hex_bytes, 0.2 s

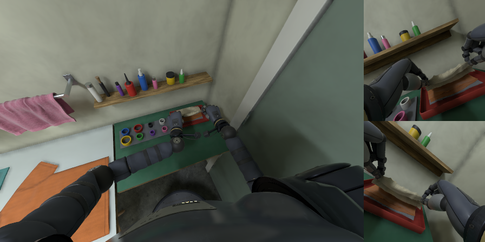R 133 572 488, -27 72 63, -21 -69 70, 0, tips 16 53 122, 16 67 125, 6 45 64, -10 43 56, -22 42 51. L -9 566 452, 11 69 72, 21 69 -69, 0, tips 15 -41 126, 16 -53 126, 6 -45 63, -10 -43 56, -22 -42 51. Base. Camera 652, 0 81 59, 100 0 0

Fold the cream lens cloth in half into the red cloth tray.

7FD7AA7E0864807810FF480080080080080080080080080080080080080080080080C84F7E479A8107CFFFE800800800800800800800800800800800800800800800800800800
